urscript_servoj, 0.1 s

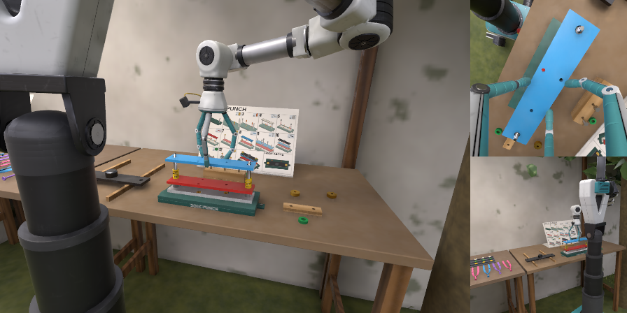R joints 66 63 -87 123 -109 80 -106, 347 -212 134, 0 1 -100, 97 -22 0, 70, tips 0 -44 199, 32 21 199, -35 22 199. Torso joints 487. Base. Camera -338 -275 351, 96 -1 -29, 0 -100 4
servoj([1.1592, 1.1062, -1.5265, 2.1430, -1.9060, 1.3907, -1.8547])
rq_move(153)
set_thumb([0.000, -0.044, 0.199])
set_index([0.032, 0.021, 0.199])
set_middle([-0.035, 0.022, 0.199])
set_torso([0.487])
set_base([0.000, 0.000, 0.0000])

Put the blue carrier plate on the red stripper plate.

servoj([1.1277, 1.0953, -1.5416, 2.1175, -1.9394, 1.3584, -1.8593])
rq_move(176)
set_thumb([0.000, -0.025, 0.196])
set_index([0.031, 0.008, 0.197])
set_middle([-0.036, 0.012, 0.198])
